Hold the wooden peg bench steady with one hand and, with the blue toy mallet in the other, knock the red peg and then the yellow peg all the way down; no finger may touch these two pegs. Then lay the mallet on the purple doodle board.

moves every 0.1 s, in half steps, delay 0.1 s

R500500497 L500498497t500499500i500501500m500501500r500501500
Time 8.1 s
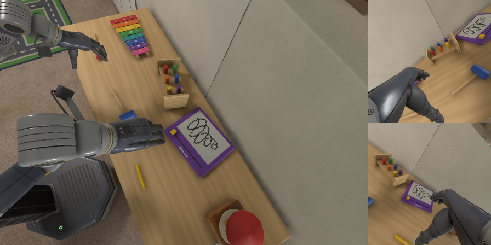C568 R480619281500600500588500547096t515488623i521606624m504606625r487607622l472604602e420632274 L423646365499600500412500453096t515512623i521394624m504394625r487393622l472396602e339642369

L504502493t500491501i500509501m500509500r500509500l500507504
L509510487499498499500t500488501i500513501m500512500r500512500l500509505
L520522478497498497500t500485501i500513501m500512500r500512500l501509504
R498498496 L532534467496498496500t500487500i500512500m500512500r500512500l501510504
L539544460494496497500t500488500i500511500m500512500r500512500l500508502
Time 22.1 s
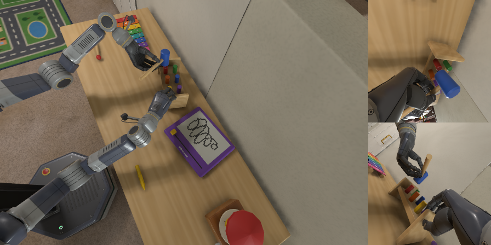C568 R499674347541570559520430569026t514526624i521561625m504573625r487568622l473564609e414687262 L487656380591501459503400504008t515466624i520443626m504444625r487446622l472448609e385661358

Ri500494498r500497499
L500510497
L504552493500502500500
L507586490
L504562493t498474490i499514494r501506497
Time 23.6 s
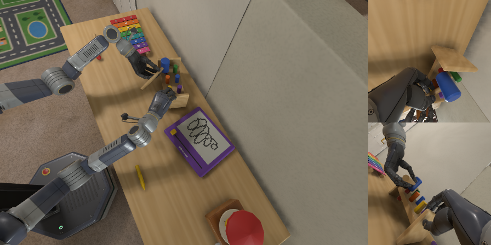C568 R499674347540570559520430569025t514526624i521561625m504573626r487568621l473564609e414686263 L487667380591500458502400505008t514467624i522443625m504444626r488445622l473449609e384667356

L504560493i498514495m500507497r500503498e493524493
L504554493
L500516500t506472490i499510496m500506497
L497468500
L493436502t507471489
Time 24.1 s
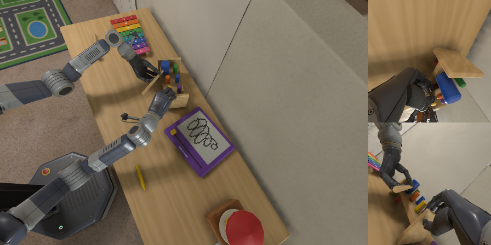C568 R499674347541570559520430569025t514527624i521561625m504573626r488568622l473564609e414687263 L488672380591500458502400505008t513467624i522444625m504444626r487444621l473449609e384670355

L493420499
L497424495500502500500t504475490i498516494m501508497r500502499
L500438479500510500500
L505456459500518500500
L509472436501524499500
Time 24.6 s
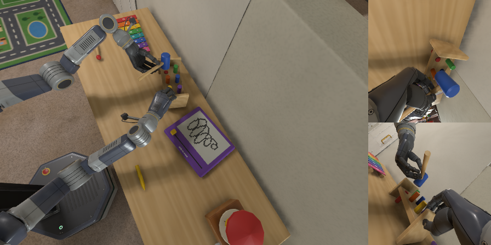C568 R499674347541570559520430569025t514527624i521561625m504573626r488568622l473564609e414687263 L487655376588500452503400505008t516466624i521442626m504444626r487446620l473449609e387660357

L513484420501530499500t502475490i499517493m500508496
L511498419500532500500
Rt504506499 L510506426500532500500
L507512447500526500500
L504514469500520500500
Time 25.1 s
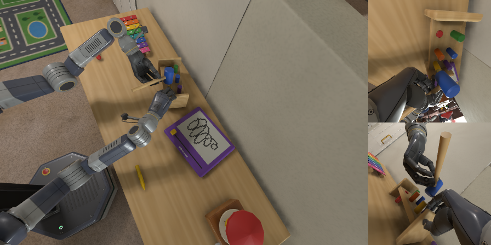C568 R499674347541570559520430569025t514527624i521561625m504573626r488568622l473564609e414687263 L490655356571500430504400504008t516466624i522442626m503444626r487446620l473449608e393657352

hold
L500500494r501500500
hold
hold
L504546496
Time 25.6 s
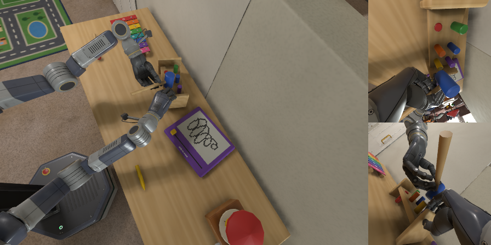C568 R499674347541570559520430569025t514527624i522561625m504573626r488568622l473564609e414687263 L490656355568500427504400504008t516466624i522442626m503444626r488445621l473449608e394656352

L507584495
L504566496e491528498
L500520497i498510495m501508495
L495474503
L493452505t508472489i499510496
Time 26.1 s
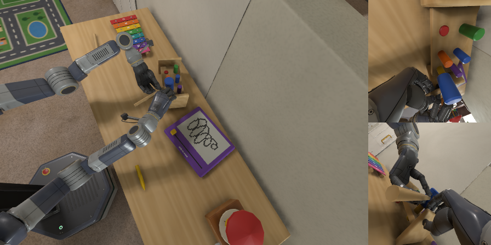C568 R499674347541570559520430569025t515527624i522561625m504573626r488568622l473564609e414687263 L491666355568500427504400503008t513467624i521445625m503444625r488443621l473449608e393660352

L497498500i499513495
L504558493t504475489i499516493
L504558493
L500522497i499512495r500502499
L496474502t507471489i499510496m501507497
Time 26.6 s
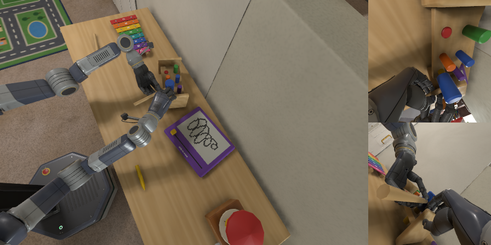C568 R499674347541570559520430569025t515527624i522561625m504573626r488568622l473564609e414687263 L491671354568500427503400503008t513468624i521446624m503444625r488443621l473448609e392663351

L493454505
L499500499
L502558491t503476490i499517493m501509496
L502558491
L501516496t501483492l500499500
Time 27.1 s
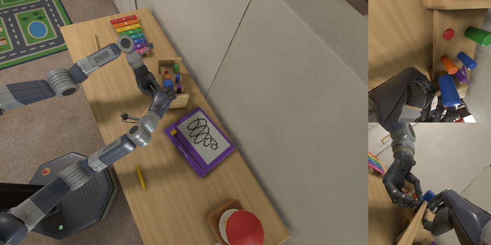C568 R499674347541570559520430569025t515527624i522561625m504573626r488568622l473564609e414687263 L491675355568500427504400504000t516456621i520448624m504451622r488445620l473449609e392664350

L497466497i500512496r500501500
L494448500t499504504i501501502m499499503r500502501l499498501
L497466500t499504504i500499501r500502501
Lt499501503i500498500r500503501
Lt500494498i499507498m500501499
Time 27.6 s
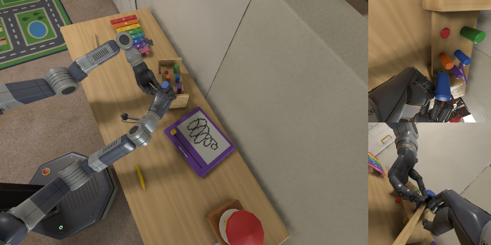C568 R499674347541570559520430569025t515527624i522561625m504573626r488568622l473564609e414687263 L490669355568500427504400503000t515459625i521446626m504450625r488448622l472447609e393661351

R500498497500500500500 Lt502485494i499512497m501504498
Lt503478490i499515494m501506497
Lt503481491i499513494
Lt503483493i499512495m500504498
Lt503480490i498514494m500505497
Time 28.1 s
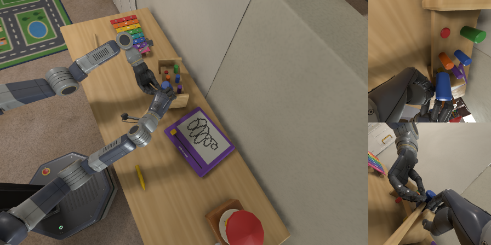C568 R499674347541570559520430569025t515527624i521561625m504572625r488567622l473564609e415687263 L490669355568500427504400504000t515455623i522448626m504451625r488449622l472447609e393661351

Lt503479490
Lt502487494i497510496m501503499
Lt501495498i497506498m501501500
L497498500500496500500t500502500i498502499m500499500
L493500505501490501500
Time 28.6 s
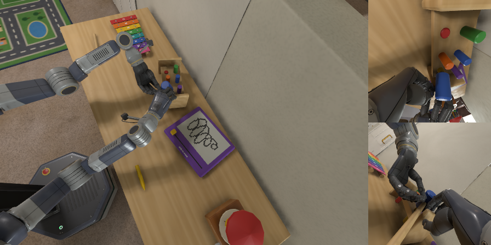C568 R499674347541570559520430569025t515527624i521561625m504572625r488567622l473564609e415687263 L490669355569500428504400504000t514456623i522448626m504450625r488449622l472447609e392662351

L493506507501486501500t500500499i500502499
L497512506500486500500
L499510501500490500500
hold
L500498497m500500501
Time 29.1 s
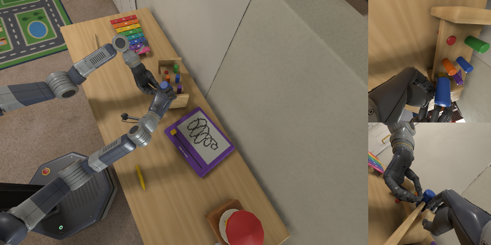C568 R499674347541570559520430569025t515527624i521561625m504572625r488567622l473564609e415687263 L490671357576501435504400504000t514457623i522448626m504450624r488449622l472447609e390668351

hold
hold
Lt500504501i500498501m500495500r500495500l500498500
Lt500511501i499494501m501494500r501495500l500495500
Lt500510501i499494501m501494500r501495500l498490502
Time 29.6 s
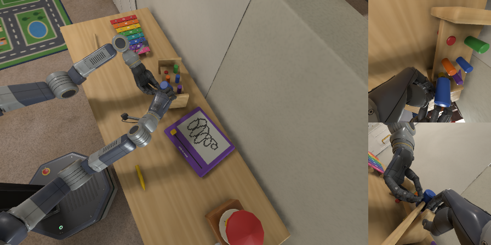C568 R499674347541570559520430569025t515527624i521561625m504572625r488567622l473564609e415687263 L490671357576501435504400504000t514461623i522446627m504446625r488445622l472444609e390668351

Li499494501m501494500r501491502l498490502
Lt500502501i499495501m500494500r501490502l499490501
Li499495500m500494499r500490502l500490500
Lt501500501i500495500m500494500r500491501l500489500
Lt502499500i500495500m500493500r499491501l501489499
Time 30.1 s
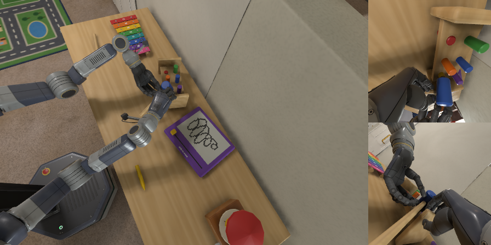C568 R499674347541570559520430569025t515527624i521561625m504572625r488567622l473564609e415687263 L490671357576501435504400504015t514467625i520437627m505437624r489432624l471427611e390668351

Li500495500m500492501r500491500l501489499
Lt502499500i500495500m500492501r500491500l502489498
Lt502500500i500495500m500492501r500491500l502489497
Lt501501500i500495500m500492501r499491500l501490497
Lt501502500i500495499m500492500r499492499l500492497
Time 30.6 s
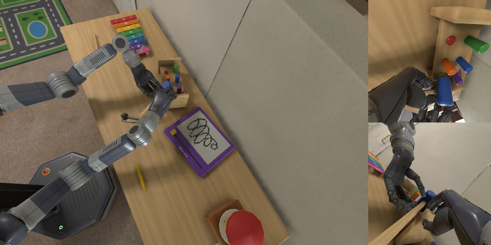C568 R499674347541570559520430569025t515527624i521561625m504572625r488567622l473564609e415687263 L490671357576501435504400504025t516467624i520429627m505424626r489417625l473409608e390668351

L500500497501500499500t500502500i500495499m500492500r499492499l500494498
L500500497504496493500t500502500i500495499m500492499r500492498l500496498
L498500496505492488500i501495499m500492499r500492498l500497499
L500502494503486484500t499500500i501495499r500493498l499497499
L500502494503480481500m500497500
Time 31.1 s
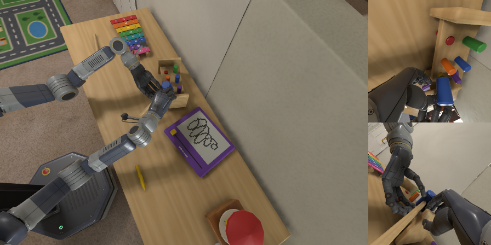C568 R499674347541570559520430569025t515527624i521561625m504572625r488567622l473564609e415687263 L490671357579496439496400501036t516468624i521422626m504412625r488404622l473401605e387675349

L498504493499476480500t499498500l499498499
L500504492496476480500
Rt504507498i499495498m500495498r499498500 L500502492495478482500t500499500
L498500493495480485500
hold
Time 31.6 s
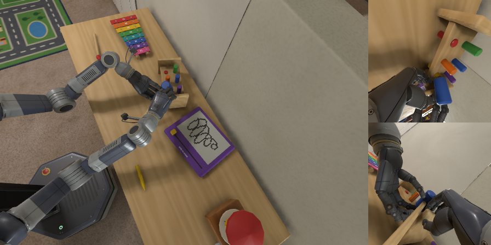C568 R499674347541570559520430569025t515527624i521561625m504572625r487567622l473564609e415687263 L491672356588482456480402501036t515467624i521420625m504411625r488402621l472400605e381688343

hold
R500500497 L500498497500500500500
hold
L500500497499500501500
Ri499496499r501497499 L498500496493500505500
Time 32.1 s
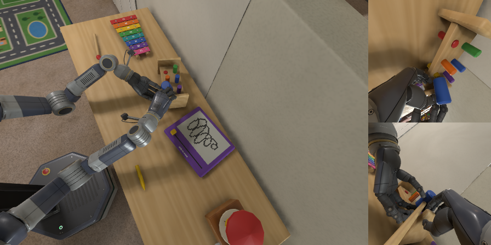C568 R499674347541570559520430569025t515527623i521561625m504572625r487567622l473564609e415687263 L491672356589480459479402502036t515467624i521420625m504411625r488402621l472400605e379690341

L500498494488502508500
L500496494484502512500t500501500
L497496495478502515500t500500499
L497496495478502515500t501499499
L497494495482502514500t501498499
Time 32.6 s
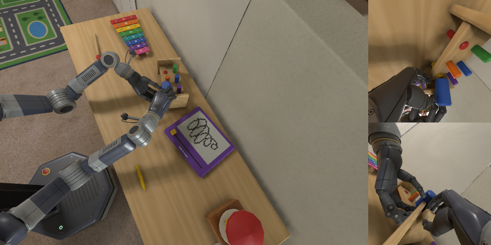C568 R499674347541570559520430569025t515527623i521561625m504572625r487567622l473564609e415687263 L490672356590483460489402517036t515467624i521420625m504411625r488402621l472400605e381688342

L498496496490502508500t500500501
hold
Lt499502501
Lt500501500
hold
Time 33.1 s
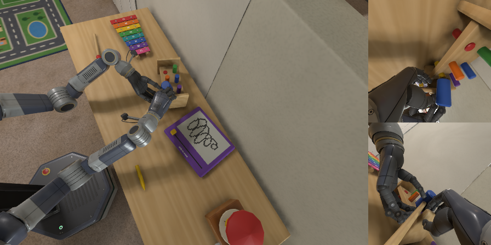C568 R499674347541570559520430569025t515527623i521561625m504572625r488567622l473564609e415687263 L490671355591485460494403523036t515466624i521420625m504411625r488402621l472400605e383686343

Lt501503499
Lt500501499
L500500500t500500501
Lt500499501
Lt500498500
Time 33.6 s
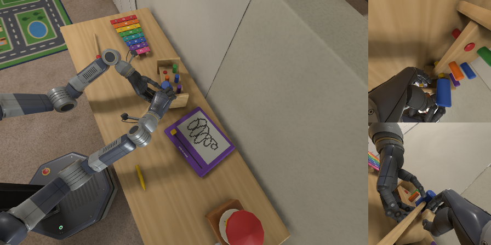C568 R499674347541570559519430569025t515527623i521561625m504572625r488567622l473564609e415687263 L490671355591485460494403523037t515467624i521420625m504411625r488402621l472400605e383686343

Lt501496499
Lt501498499
Lt500501500i500508500m499509500r500511501
Lr498512501
Lm500508500r499511500
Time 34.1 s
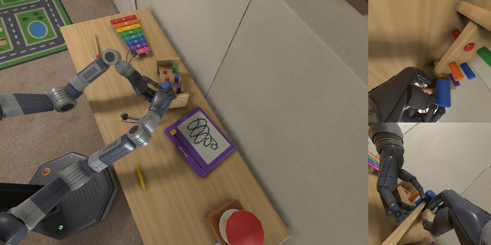C568 R499674347541570559519430569025t514527623i521561625m504572625r488567622l473564609e415687263 L490671356591485460493403523030t515465623i521424625m504416625r488408622l472400605e383686343

Lm500508500r500511500
Lr501510500
Lt500501501m500504500r500509500
Lr500509499
hold
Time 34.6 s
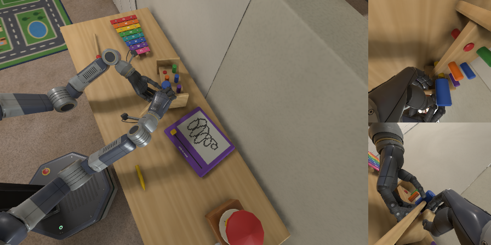C568 R499674347541570559519430569025t514527623i521561625m504572625r488567622l473564609e415687263 L490671356591485460493403523025t515467624i521427625m504426625r487425622l472400605e383686343

hold
hold
hold
hold
L500496497506502500500
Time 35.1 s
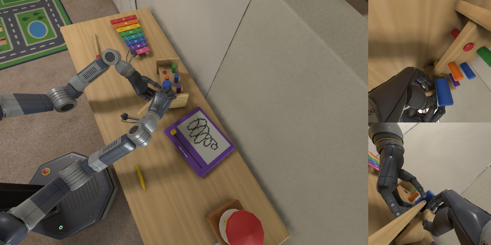C568 R499674347541570559519430569025t514527623i521561625m504572625r488567622l473564609e415687263 L490671356591485460493403523025t515467625i521427625m504426625r487429621l472400605e383686343

L500494497513508498500
L501492499517514499500
L504492498518522500500
L507492498520528502500
L508492497520530505500
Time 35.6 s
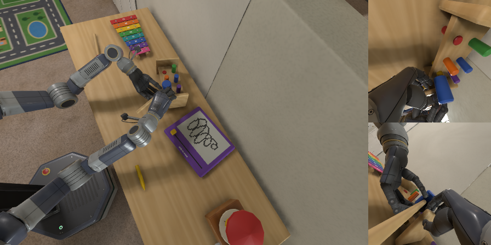C568 R499674347541570559519430569025t514527623i521561625m504572625r488567622l473564609e415687263 L491670355584490447495401510025t515467625i521427625m504426625r487429621l472400605e385681346

L508494494516528506500
L507496495512524505500
hold
L501496496501504501500
hold
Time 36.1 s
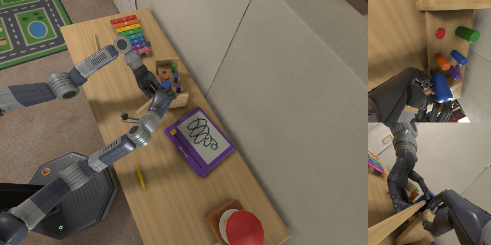C568 R499674347541570559519430569025t514527623i521561625m504572625r488567622l473564609e415687263 L492670354572500431500400500025t515467625i521427625m504426625r487429621l472400605e391667349

hold
hold
Ri500496499m500496500r500497499
hold
hold
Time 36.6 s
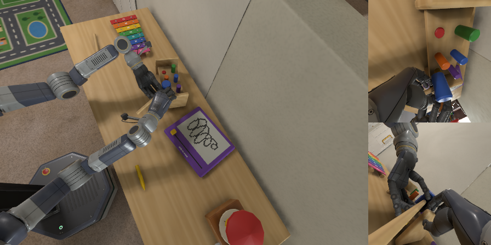C568 R499674347541570559519430569025t514527623i521561625m504572625r487566621l473564609e415687263 L492670354572500431500400500025t515467625i521427625m504426625r487429621l472400605e391667349

L501500499501506501500
L503500497500512500500
hold
Lt500500499
hold
